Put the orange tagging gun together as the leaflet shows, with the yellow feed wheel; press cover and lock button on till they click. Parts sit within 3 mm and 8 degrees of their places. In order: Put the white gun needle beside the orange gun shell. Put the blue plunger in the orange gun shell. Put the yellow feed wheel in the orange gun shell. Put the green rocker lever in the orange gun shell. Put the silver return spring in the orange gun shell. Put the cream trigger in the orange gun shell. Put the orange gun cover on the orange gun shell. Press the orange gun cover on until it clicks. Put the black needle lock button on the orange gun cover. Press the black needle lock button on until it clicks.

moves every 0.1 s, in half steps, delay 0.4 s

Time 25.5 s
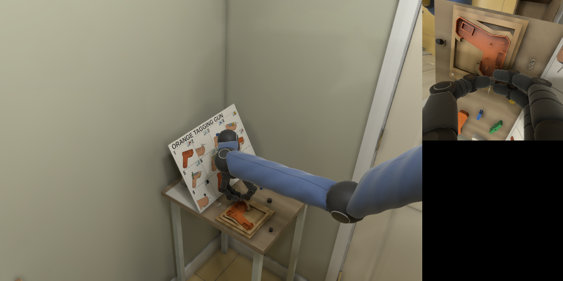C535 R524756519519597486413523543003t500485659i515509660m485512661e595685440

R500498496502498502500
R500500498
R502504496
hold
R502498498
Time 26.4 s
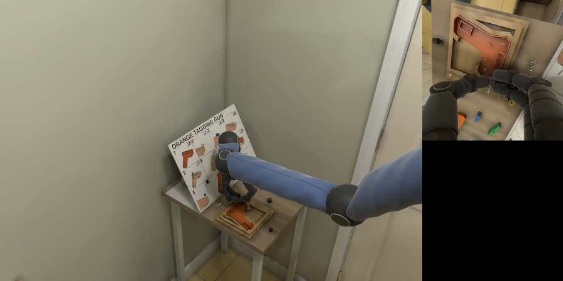C535 R523757519517598487412521542003t500485659i515509660m485512661e595686438

hold
hold
R500496500
R498496502
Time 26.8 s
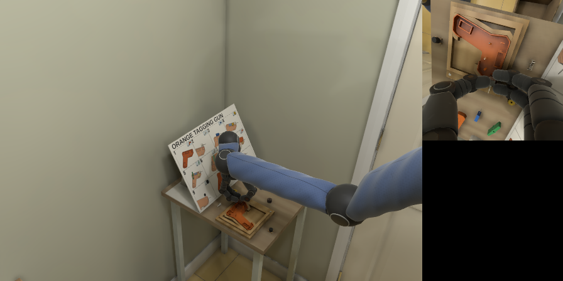C535 R524757519517598487412521542003t500485659i515509660m485512661e594686438

hold
hold
hold
R502498498
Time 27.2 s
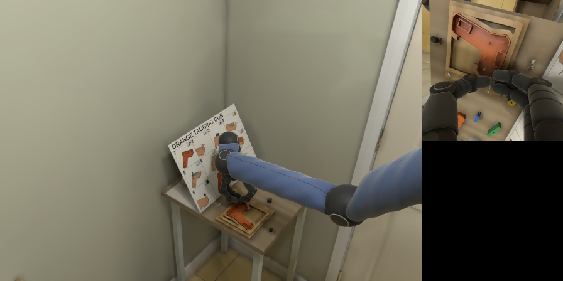C535 R523758520517598488412521542003t500485659i515509660m485512661e594686438

hold
R500498496
hold
R502498496502500502500
R502498496505500507500
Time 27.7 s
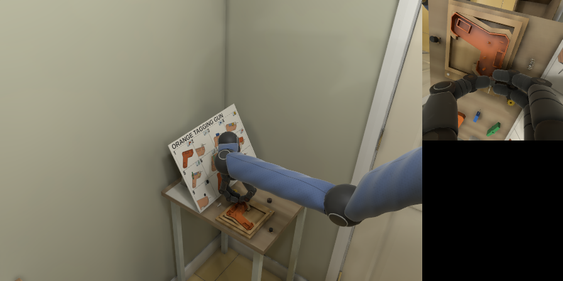C535 R523758520517598488412521542003t500485659i515509660m485512661e593686438

R503496494509500513500
R505496494512500517500
R507498495512500517500
R503498492512500517500
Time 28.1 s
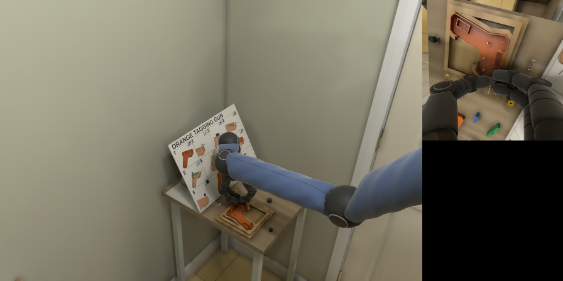C535 R523759520517598488412520542003t500485659i515509660m485512661e594687437

R505498494511500513500
R504498496507500507500
hold
R500498496
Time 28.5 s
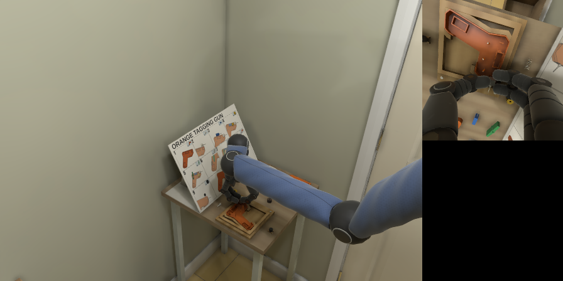C535 R524759519503600496410505544003t500485659i515509660m485512661e595692428

hold
Rm500497499
Rt500501500m500499500
Rt500499500i500501500m500501500
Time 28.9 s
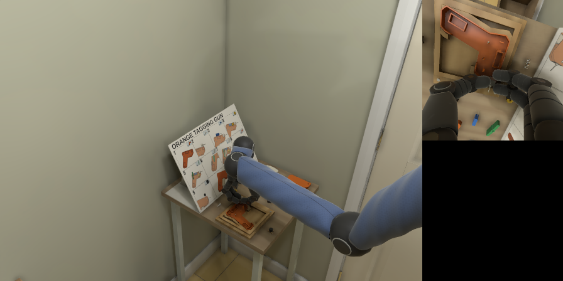C535 R524759519498600500410498544003t500485659i515509660m485512661e594696420

Rt500497500i500503500m500502500
Rt500496500i500504500m500504500
Rt500495499i500508500m500507499
Rt500497499
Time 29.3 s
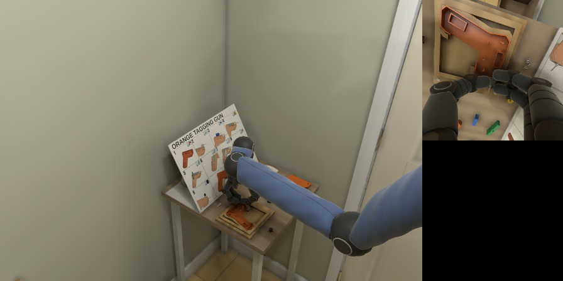C535 R524759519498600500410499544003t500485659i515509660m485512661e595696420

Rm500503499
hold
hold
hold
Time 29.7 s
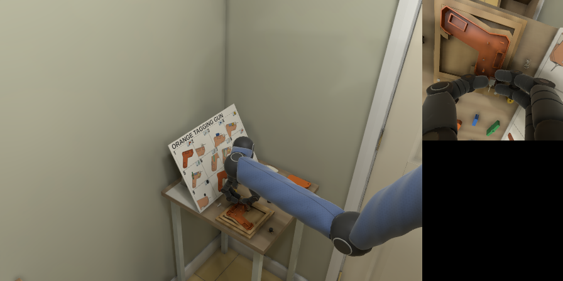C535 R524759519499600500410499544013t500480659i515515660m485517661e595696420

hold
R508480505500504500500t500498500i500503500m500503500
R518466518500506500500
R538468540500514502500
R557480559500520502500
R564490566500524502500e487478537
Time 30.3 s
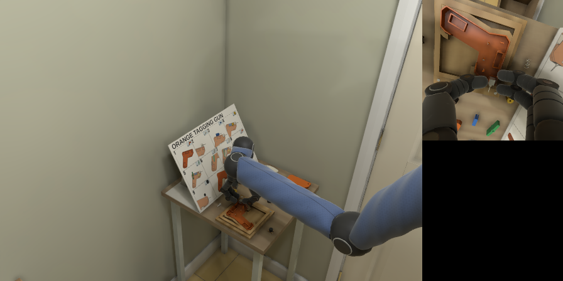C535 R524759519499600500410499544017t500479658i515518660m485518660e595696420

R566494568500524500500
R564498568500524500500
R559502562500522500500
R548502547502518498500
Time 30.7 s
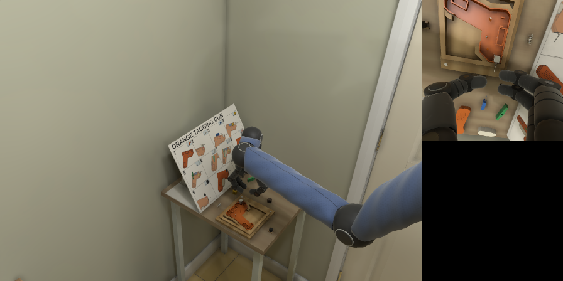C535 R533754529498600500416498554021t500478658i515521660m485521660e598694426

R533500531502512498500
R517500514
hold
hold
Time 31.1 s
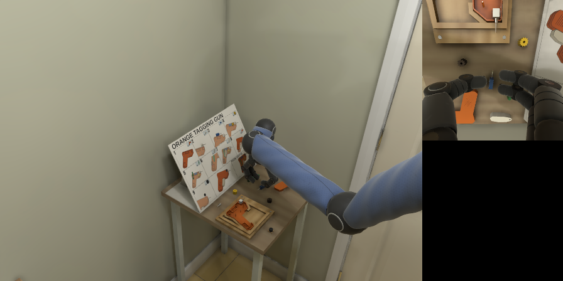C535 R546755544497600499427498568021t500478658i515521660m485521660e595689433

hold
R504512500
R506528501502502500500
R504530498
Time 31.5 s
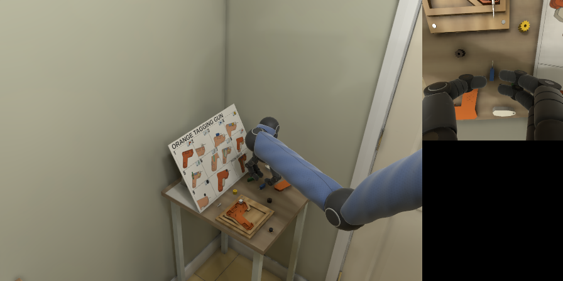C535 R549756547497600500429498571021t500478658i515521660m485521660e594688435

R502524498502500498500
R502512498
hold
R502494498
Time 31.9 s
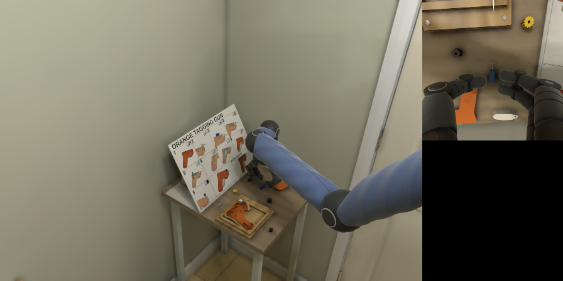C535 R550760548497600500430498571021t500478658i515521660m485521660e591688434

hold
Rt500505500i500496500m500496500
Rt500506500m500495500
Ri500495500m500495500
